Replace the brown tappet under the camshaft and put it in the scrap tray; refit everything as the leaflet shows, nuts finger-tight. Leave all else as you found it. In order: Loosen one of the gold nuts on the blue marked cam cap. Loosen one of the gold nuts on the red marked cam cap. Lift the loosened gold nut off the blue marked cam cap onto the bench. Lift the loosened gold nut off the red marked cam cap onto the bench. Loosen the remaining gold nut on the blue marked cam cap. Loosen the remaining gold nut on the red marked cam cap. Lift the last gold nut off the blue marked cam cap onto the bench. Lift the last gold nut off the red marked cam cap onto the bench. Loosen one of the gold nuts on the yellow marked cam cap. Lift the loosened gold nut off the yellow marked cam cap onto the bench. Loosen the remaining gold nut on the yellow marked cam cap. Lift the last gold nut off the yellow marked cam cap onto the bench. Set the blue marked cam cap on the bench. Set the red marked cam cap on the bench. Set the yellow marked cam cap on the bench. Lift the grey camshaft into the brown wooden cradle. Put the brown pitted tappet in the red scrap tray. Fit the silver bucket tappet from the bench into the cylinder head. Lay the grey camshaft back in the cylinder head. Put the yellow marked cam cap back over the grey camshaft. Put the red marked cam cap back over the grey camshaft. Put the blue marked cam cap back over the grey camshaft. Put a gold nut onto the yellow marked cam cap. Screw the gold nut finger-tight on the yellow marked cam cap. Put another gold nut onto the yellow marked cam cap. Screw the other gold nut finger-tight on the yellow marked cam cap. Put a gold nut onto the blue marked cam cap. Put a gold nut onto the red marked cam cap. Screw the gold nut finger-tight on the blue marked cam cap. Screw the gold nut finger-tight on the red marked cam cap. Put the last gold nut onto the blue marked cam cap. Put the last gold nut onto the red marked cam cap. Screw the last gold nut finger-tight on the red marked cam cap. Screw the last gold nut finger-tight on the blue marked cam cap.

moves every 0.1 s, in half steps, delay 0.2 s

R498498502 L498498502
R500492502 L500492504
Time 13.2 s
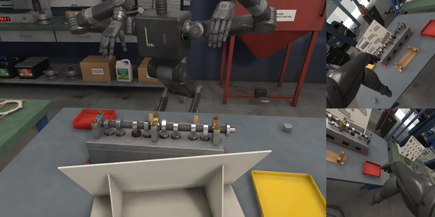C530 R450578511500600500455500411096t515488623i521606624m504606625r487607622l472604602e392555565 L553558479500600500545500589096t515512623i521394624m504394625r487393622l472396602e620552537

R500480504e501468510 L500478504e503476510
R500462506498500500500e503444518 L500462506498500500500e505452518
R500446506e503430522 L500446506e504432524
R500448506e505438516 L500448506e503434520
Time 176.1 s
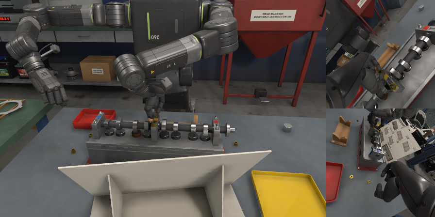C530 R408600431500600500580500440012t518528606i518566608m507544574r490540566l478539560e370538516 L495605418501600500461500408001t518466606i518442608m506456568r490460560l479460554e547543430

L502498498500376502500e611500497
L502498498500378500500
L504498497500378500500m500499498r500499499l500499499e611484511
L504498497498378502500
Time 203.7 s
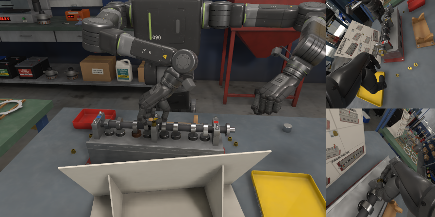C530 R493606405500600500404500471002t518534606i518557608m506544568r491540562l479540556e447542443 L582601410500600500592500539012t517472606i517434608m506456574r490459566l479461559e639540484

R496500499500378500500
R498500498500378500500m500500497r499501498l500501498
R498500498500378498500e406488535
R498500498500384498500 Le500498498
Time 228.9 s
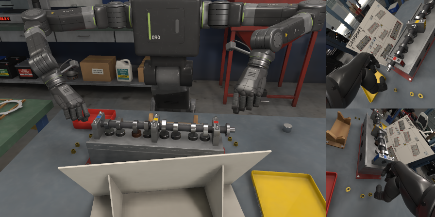C530 R426611425499600499579500438017t517524607i517569608m506543574r490540565l478540558e372543504 L560596407501600501555499584017t517476606i517431608m506456574r490459566l479461559e636538476

R544464482500566500500l500499501 L453502494500462500500e462488441
R546474482500570500500e513516460 L461502495500468500500
R550478479500574500500e520536441 L467500496498474500500
R547482477500576498500e528546427 L471498498498476500500
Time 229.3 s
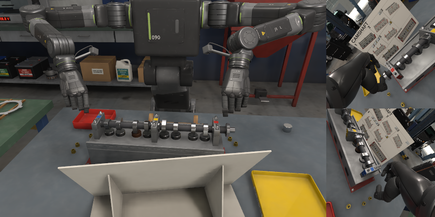C530 R434600422499600500545501410017t517524607i517569608m506543574r490540566l478539559e372538502 L549596406501600501530499595017t517476606i517431608m506456574r490459566l479461559e629536464

R543486478498568498500e536538422 L474502500500480500500
R536488485498558500500 L480500499500484500500
R523490493498534500500 L488498500500490500500
hold
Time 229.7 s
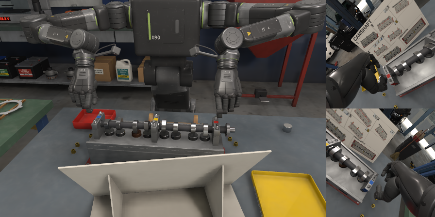C530 R443597417500600500498500400017t517524607i517569608m506543574r490540566l478539559e377545489 L544597405500600500515500599017t517476606i517431608m506456574r490459566l479461559e622535456

R500498502500502500500
hold
hold
hold
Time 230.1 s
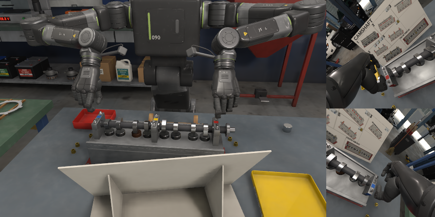C530 R445596417500600499488499401017t517524607i517569608m506543574r490540566l478539559e380547484 L543597405500600500512500599017t517476606i517431608m506456574r490459566l479461559e620535454

hold
L502500500
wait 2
R502500502
hold
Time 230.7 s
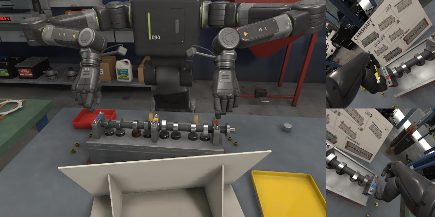C530 R445596417500600499488499401017t517524607i517569608m506543574r490540566l478539559e381547484 L543597405500600500512500599017t517476606i517431608m506456574r490459566l479461559e620535454

hold
Lt500501502i499498503
Lt501506510i498490511
Lt502520517i497477516
Lt502530515i499469512
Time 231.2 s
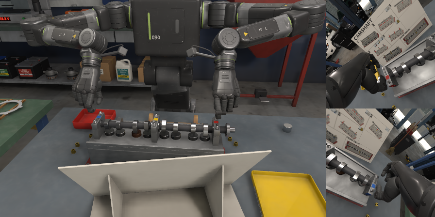C530 R446597417500600499488499401017t517524607i517569608m506543574r490540566l478539559e381547483 L543597405500600500512500599018t517476607i517431609m506456574r490459566l479461559e621535454

Lt498529507i500475504
Lt497517501
Lt497508498
Lt498503499i500498500
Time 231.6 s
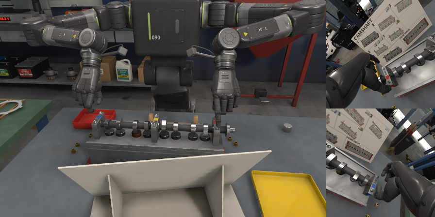C530 R446597417500600499488499401017t517524607i517569608m506543574r490540566l478539559e381547483 L543597405500600500512500599062t518504624i515399624m506456574r490459566l479461559e621535454

hold
hold
Rt500498503i499503505
Rt501490512i498513514
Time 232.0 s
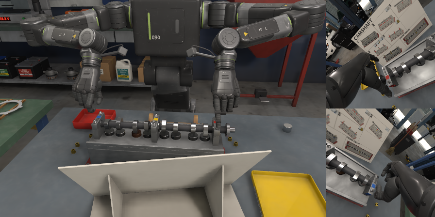C530 R446597417500600499488499401017t517524607i517569608m506543574r490540566l478539559e381547483 L543597405500600500512500599072t515512623i515394623m506456574r490459566l479461559e621535454

Rt501477517i498527516
Rt500468513i499530510
Rt498473505i500519503
Rt497485500i500510499
